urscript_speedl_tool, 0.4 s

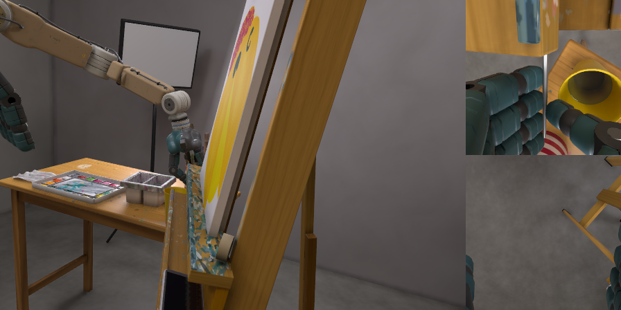R -396 129 515, 0 100 0, 72 0 69, 156, tips 0 -96 181, 43 93 184, 14 93 184, -14 93 184, -43 93 184. L -107 393 1241, 26 97 1, -96 26 -12, 0, tips 0 16 179, 43 -10 183, 14 -10 183, -14 -10 183, -43 -10 183. Camera 566, 2 23 97, 100 -9 0

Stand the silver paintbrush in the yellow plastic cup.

speedl(in_tool([0.000, -0.001, 0.000, 0.00, 0.00, 0.00]), a=5) # right
rq_move(0) # right
set_thumb([0.000, 0.000, 0.000]) # right
set_index([0.000, 0.000, 0.000]) # right
set_middle([0.000, 0.000, 0.000]) # right
set_ring([0.000, 0.000, 0.000]) # right
set_little([0.000, 0.000, 0.000]) # right
speedl(in_tool([-0.002, -0.001, -0.007, -0.01, 0.01, 0.02]), a=5) # left
rq_move(255) # left
set_thumb([0.000, -0.005, -0.004]) # left
set_index([0.000, 0.005, -0.003]) # left
set_middle([0.000, 0.003, -0.003]) # left
set_ring([0.000, 0.003, -0.001]) # left
set_little([0.000, 0.004, -0.002]) # left
